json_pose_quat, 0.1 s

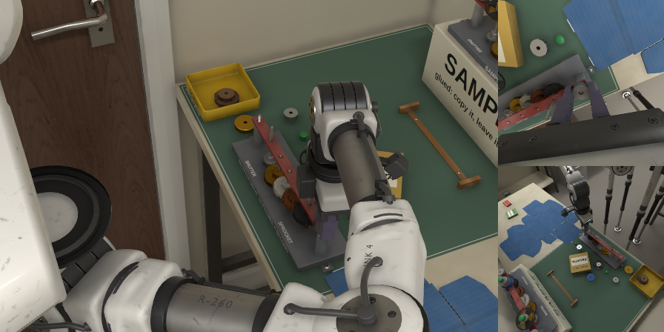R 610 65 82, 0 -1 -100, -27 -96 1, 25. Base. Camera 246 -487 908, 27 62 -74, 92 -39 1
{"arm": {"position": [0.610, 0.065, 0.082], "rotation": [0.005, 0.991, -0.136, 0.002], "gripper": 0.025}, "base": [0.000, 0.000, 0.000]}

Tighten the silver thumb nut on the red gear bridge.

{"arm": {"rotation": [0.004, 0.989, -0.149, 0.002], "gripper": 0.036}}
